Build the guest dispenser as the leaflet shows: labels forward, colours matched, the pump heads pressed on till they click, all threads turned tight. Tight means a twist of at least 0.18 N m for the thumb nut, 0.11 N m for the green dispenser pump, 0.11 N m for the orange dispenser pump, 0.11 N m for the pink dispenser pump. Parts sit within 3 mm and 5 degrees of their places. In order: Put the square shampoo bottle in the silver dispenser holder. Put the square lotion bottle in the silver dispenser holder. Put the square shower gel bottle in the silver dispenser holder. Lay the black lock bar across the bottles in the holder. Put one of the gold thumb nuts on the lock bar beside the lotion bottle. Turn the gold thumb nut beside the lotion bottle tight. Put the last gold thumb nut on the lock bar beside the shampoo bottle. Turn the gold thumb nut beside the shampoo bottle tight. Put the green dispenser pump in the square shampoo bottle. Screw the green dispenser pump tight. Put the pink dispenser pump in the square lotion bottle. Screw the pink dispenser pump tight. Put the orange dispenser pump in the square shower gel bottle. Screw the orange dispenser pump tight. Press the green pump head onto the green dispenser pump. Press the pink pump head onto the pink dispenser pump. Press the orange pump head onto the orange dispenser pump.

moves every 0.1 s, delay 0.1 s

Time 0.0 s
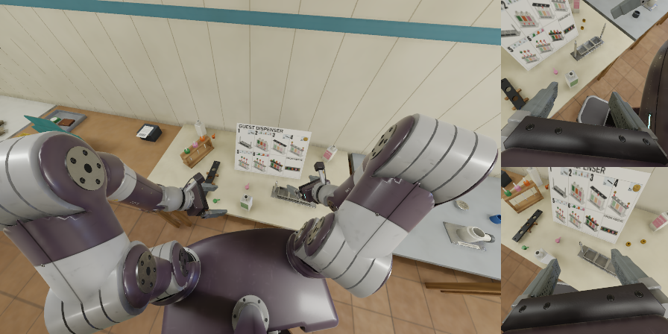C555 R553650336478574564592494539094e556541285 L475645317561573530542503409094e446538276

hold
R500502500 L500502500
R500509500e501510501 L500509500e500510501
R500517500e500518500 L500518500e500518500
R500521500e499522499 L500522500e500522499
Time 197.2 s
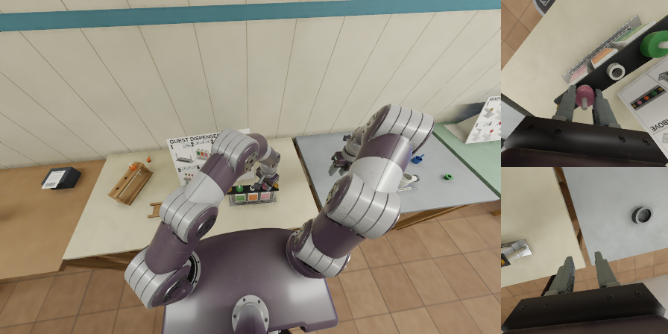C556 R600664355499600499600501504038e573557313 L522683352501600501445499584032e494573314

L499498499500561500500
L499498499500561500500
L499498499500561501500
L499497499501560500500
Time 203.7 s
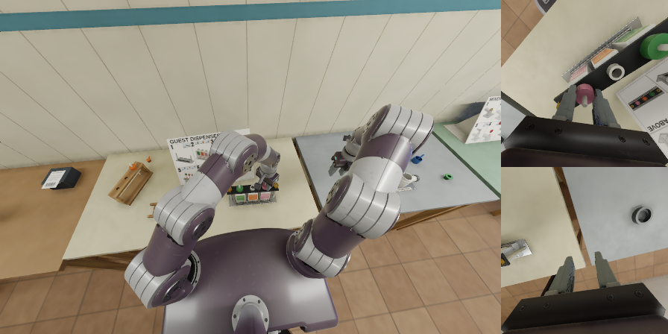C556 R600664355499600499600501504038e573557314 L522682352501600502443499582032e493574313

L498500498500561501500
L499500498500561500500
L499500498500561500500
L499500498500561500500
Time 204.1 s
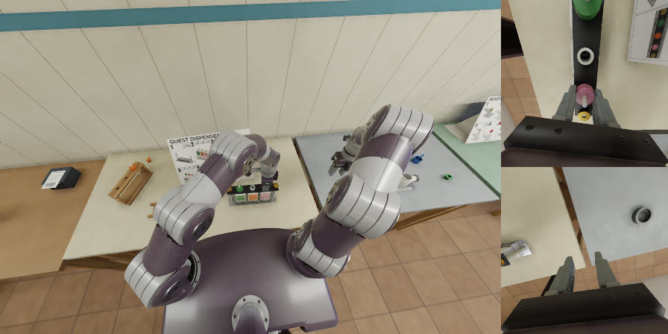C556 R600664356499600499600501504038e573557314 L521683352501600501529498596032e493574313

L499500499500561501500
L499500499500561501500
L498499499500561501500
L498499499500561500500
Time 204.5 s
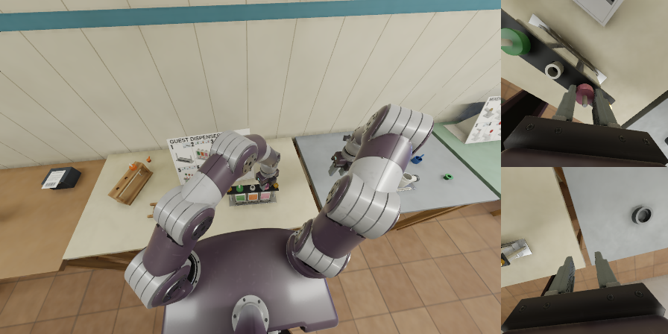C556 R600664356499600499600501504038e573557314 L522683352501600501593499537032e493574313

L498499499500560500500
L499499499500549500500
L499499499500526501500
L499499499500508501500
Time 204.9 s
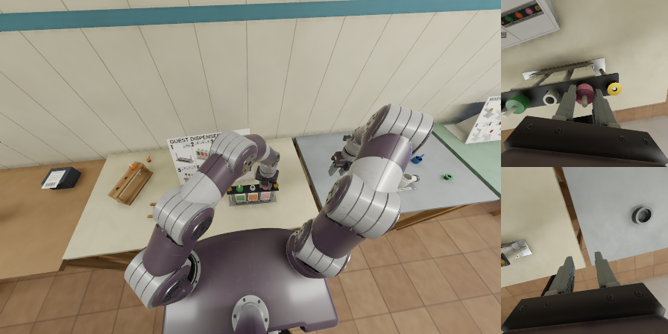C556 R600664356499600499600501504038e573557314 L521683352501600501594499466032e493574313

hold
hold
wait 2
L499501498
hold
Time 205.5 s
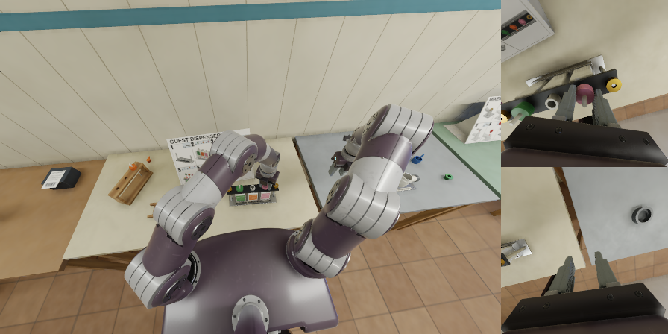C556 R600664356499600499600501504038e573557314 L521683352500600501592500460032e493574313

L498501498500500500500
hold
hold
L499501499500500501510
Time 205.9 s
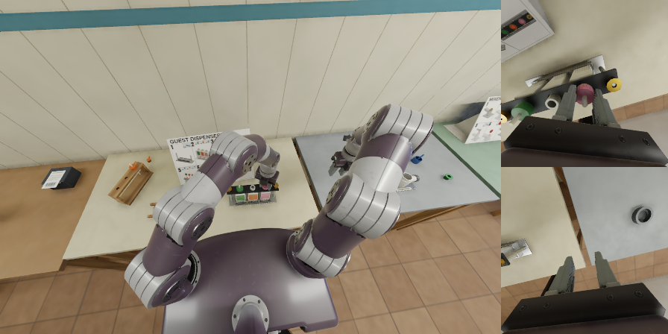C556 R600664356499600499600501504038e573557314 L521683352501600501592500460032e493574314

hold
L499500499500498500500
L499499499500480500500
L499499499500456500500
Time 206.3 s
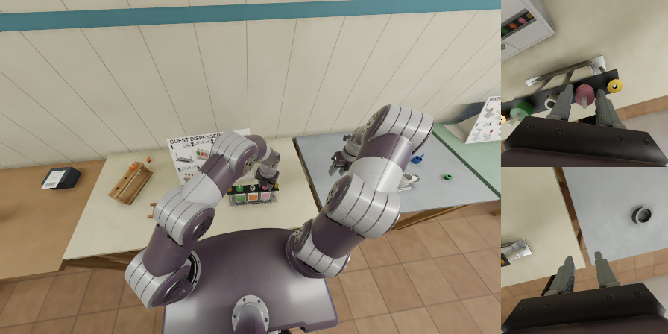C556 R600664356499600499600501504038e573557314 L521683352500600501596500471042e493575314

L499499498500443500500
L499499498500440500500
L499499499500439500500
L500499499500439500500
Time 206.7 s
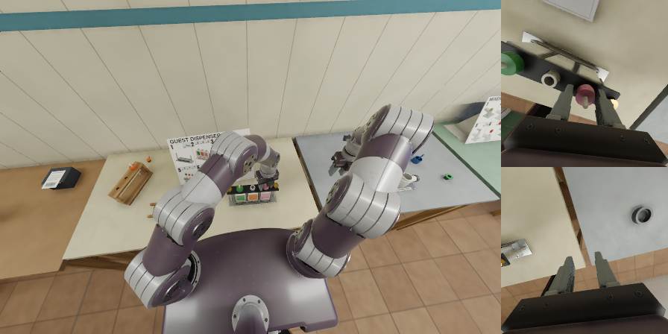C556 R600664356499600499600501504038e573557314 L521683352500600500590500544042e493575314

L500499499500439500500
L499499499500439500500
L499499499500439500500
L499499499500439500500
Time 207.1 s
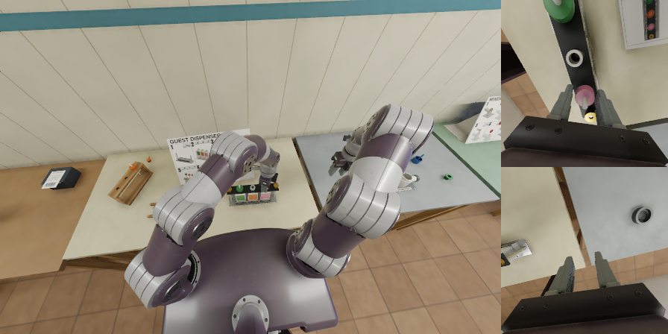C556 R600664356499600499600501504038e573557314 L521683352501600501510499599042e493575313

L499499499500440500500
L499499499500440500500
L499499499500439500500
L499499499500439500500
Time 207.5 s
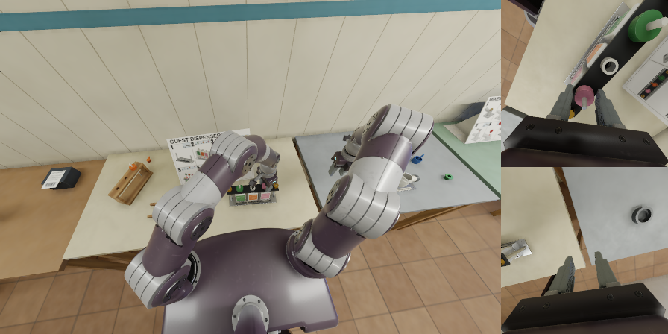C556 R600664356499600499600501504038e573557314 L521683352501600501429500570042e493575313

L499499499500439500500
L499499499500439500500
L499499498500440500500
L499499498500440500500
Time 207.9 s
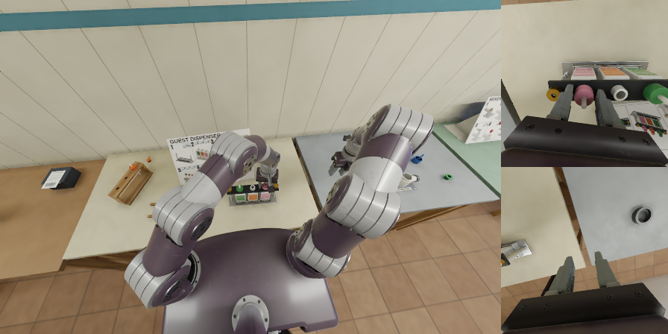C556 R600664356499600499600501504038e573557314 L521683352500600501401500488042e493575313

L500499499501440500500
L500499499501439500500
L499499499500439499500
L498499499500439499500
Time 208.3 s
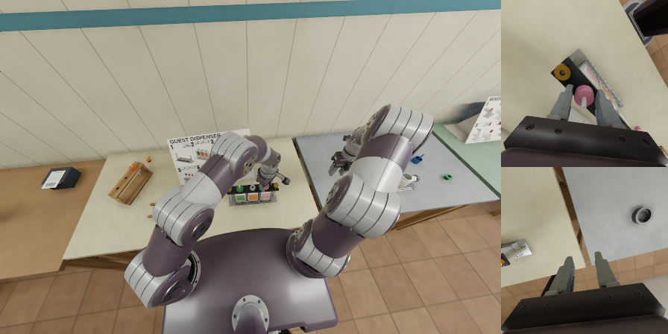C556 R600664356499600499600501504038e573557314 L521683352500600501447501415042e493575313

L499499499500439500500
L500499499500440500500
L499499499500440500500
L499500498500441500500
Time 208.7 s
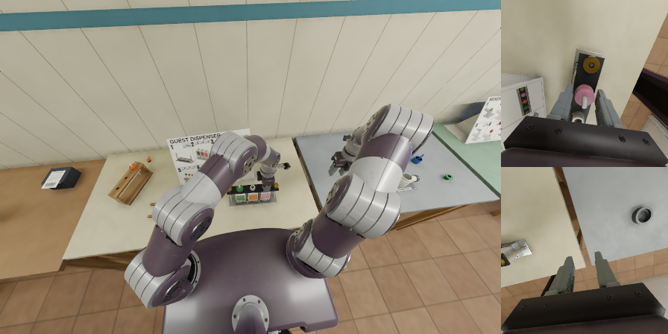C556 R600664356499600499600501504038e573557314 L521683352500600500533500406042e493575313

L499499498501459500500
L499499499501483500500
hold
hold
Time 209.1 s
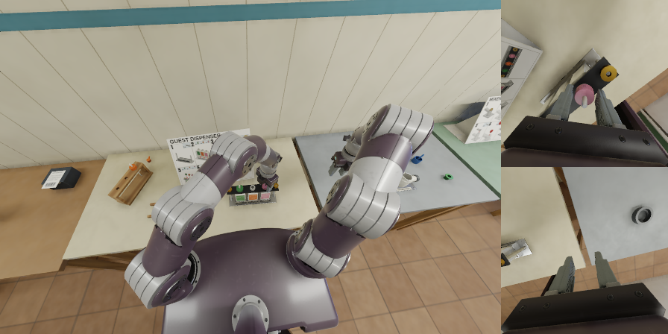C556 R600664356499600499600501504038e573557314 L521683352500600501565501424042e493575313

L499499499500501500460
L499499499500500500460
L499499499500500500463
hold
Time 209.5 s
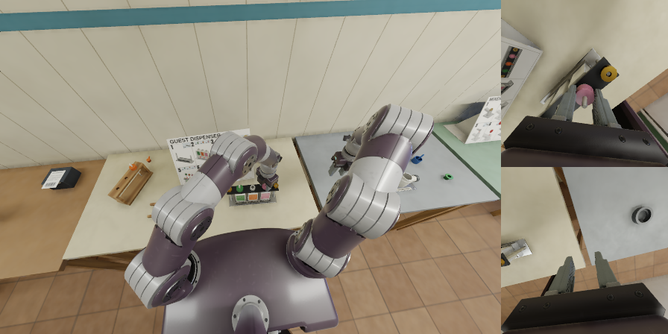C556 R600664356499600499600501504038e573557314 L521683352500600501565501424032e493575313

L499499498500502500500
L500499498500520500500
L499499499500544500500
L499499499500557500500
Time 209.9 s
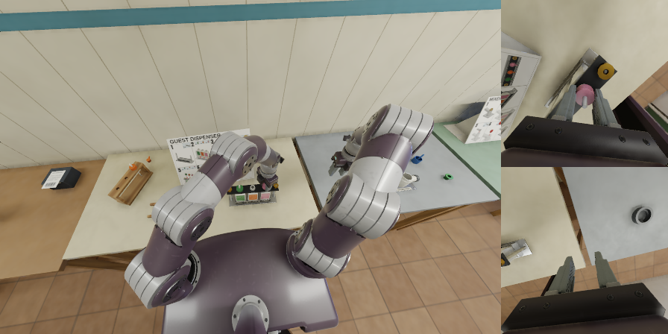C556 R600664355499600499600501504038e573557314 L521683352500600501548501412032e493575313

L499499499500560500500
L499499498500561500500
L499499498500561500500
L499499498499561500500
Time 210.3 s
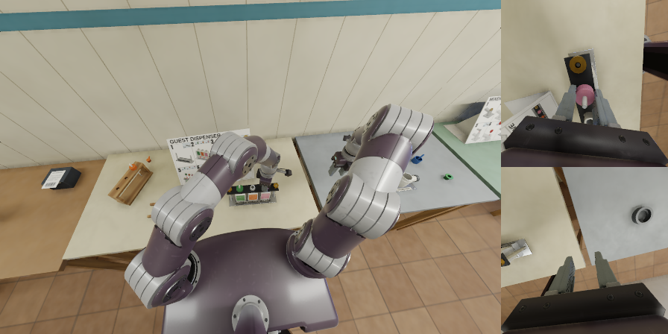C556 R600664355499600499600501504038e573557314 L521683352500600502452502412032e493575313

L499499498499561501500
L499499498500561501500
L499499498500561500500
L498499498500561500500
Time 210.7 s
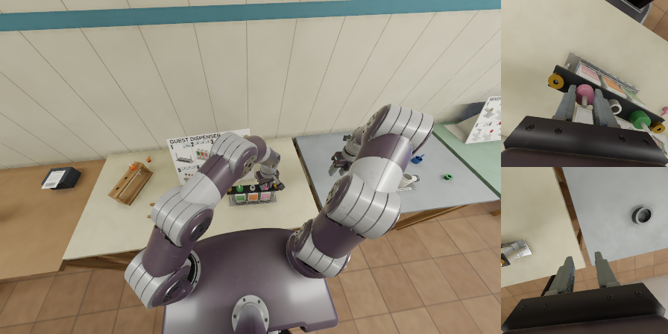C556 R600664355499600499600501504038e573557313 L521684352500600502404501472032e493575313

L498499498500560501500
L498499498500560501500
L498499498500561501500
L498499498500561501500
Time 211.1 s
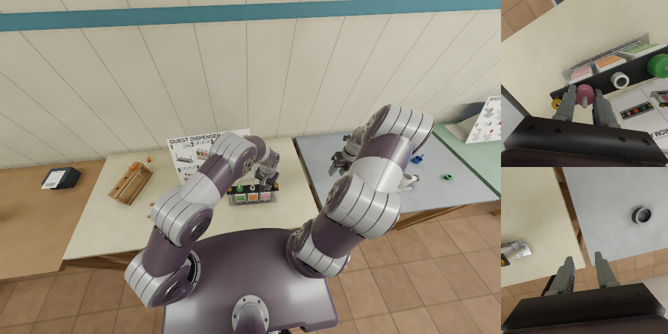C556 R600664355499600499600501504038e573557313 L521684352501600501425500566032e493575313

L498499498500561501500
L498499498500561501500
L498499498500561501500
L498499498500561501500
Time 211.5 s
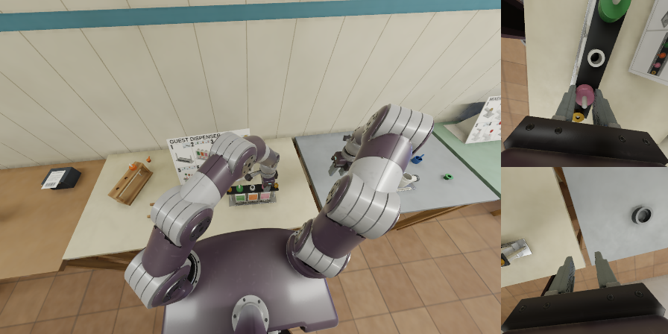C556 R600664355499600499600501504038e573557313 L521684352501600501494499600032e493575313

L498499499500560500500
L498499499500560500500
L498499499501561501500
L499499499501561501500
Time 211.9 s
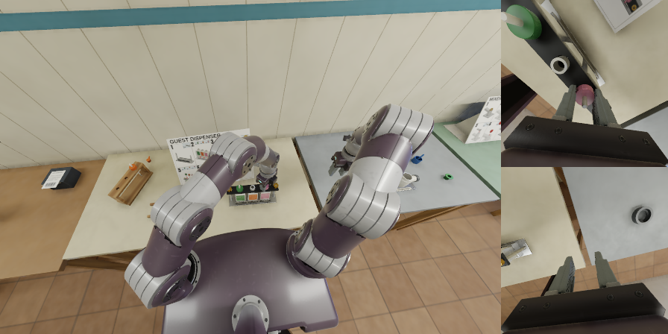C556 R600664355499600499600501504038e573557314 L521684352501600501581499558032e493575313

L499499499500561501500
L499499499500561500500
L498499499500559500500
L499499499500541500500
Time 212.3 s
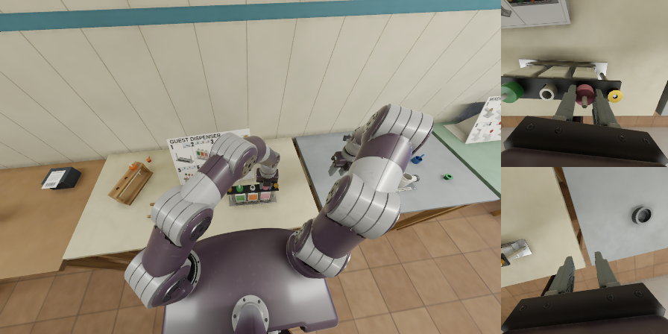C556 R600664356499600499600501504038e573557314 L521684352501600501596500473032e493576313

L499499499500517500500
hold
hold
L499499498500500500510
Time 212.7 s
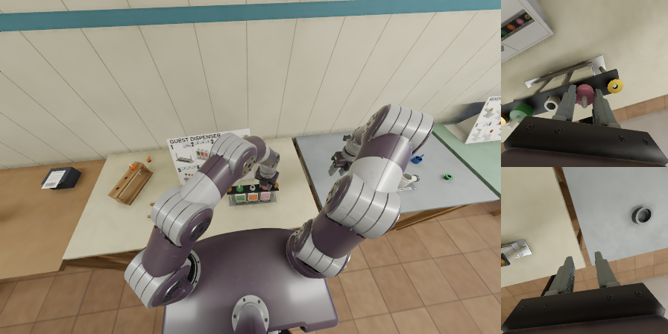C556 R600664356499600499600501504038e573557314 L521684352501600501591500459032e493576313

hold
hold
hold
L499499499500498500500
L499499499500479500500
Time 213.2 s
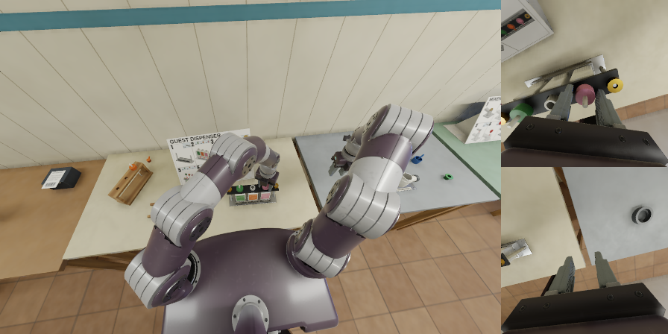C556 R600664356499600499600501504038e573557314 L521684352500600501591500459042e493576313

L499499499500456500500
Re501502501 L499499499500443500500e502498503
L499499499500440500500
L500499499500439500500
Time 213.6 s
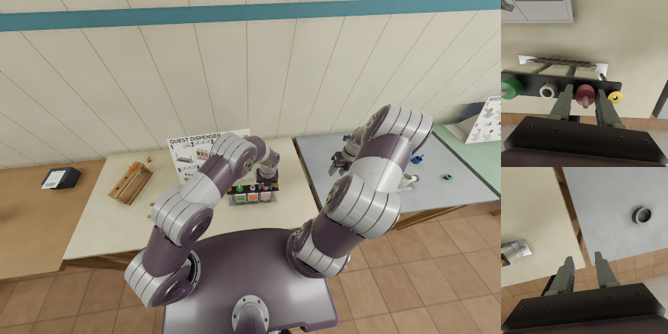C556 R600664356499600499600501504038e573558314 L521685352501600501597499522042e493576314

L499500499500439500500
L499499499500439500500
L499499499500439500500
L499499499500440500500
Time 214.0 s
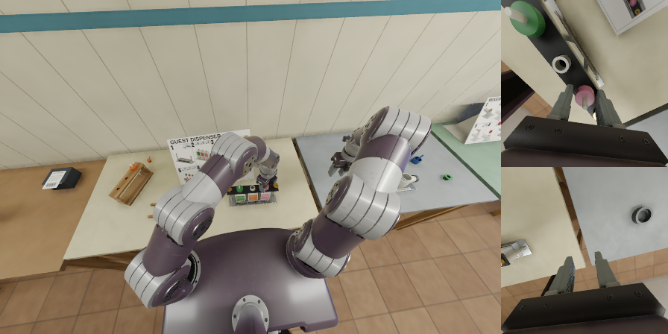C556 R600665356499600499600501504038e573558314 L521685352501600501543499590042e493576314

L499499499500440500500
L499499498500439500500
L499499498500439500500
L499499499500439500500
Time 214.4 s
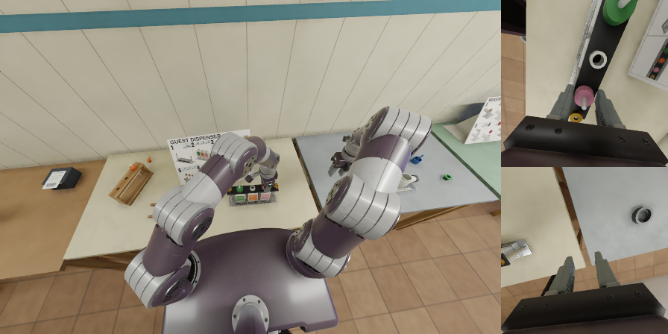C556 R600665356499600499600501504038e573558314 L521685352501600501456499590042e494576313

L499499499500439500500
L499499499500440499500
L499499499500440499500
L499499499500439500500
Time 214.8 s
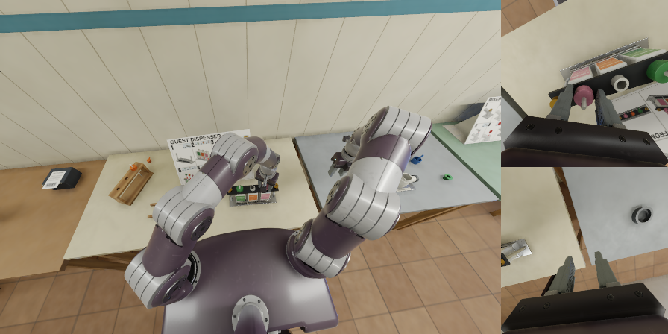C556 R600665356499600499600501504038e573558314 L521685352501600502403500522042e493576313

L499499499500439500500
L500499499500439500500
L499499499500439499500
L499499499500439499500
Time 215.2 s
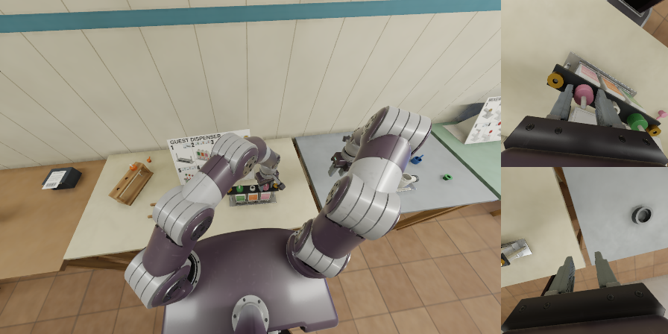C556 R600665356499600499600501504038e573558314 L521685352500600501422500437042e494576314

L499499499500441500460
L499499498500460500460
L500499498501483500463
hold
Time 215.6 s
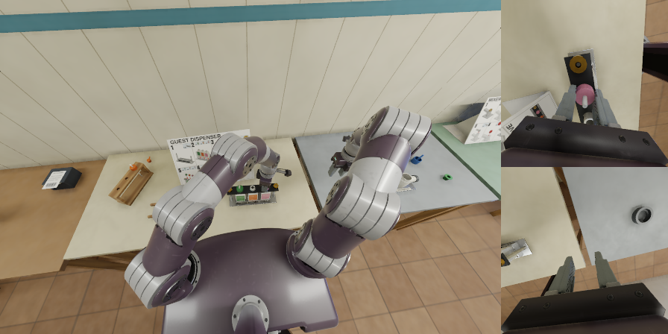C556 R600665355499600499600501504038e573558313 L521685352500600501480501402032e494576313

hold
hold
L499499499500524500500
L499500499500548500500
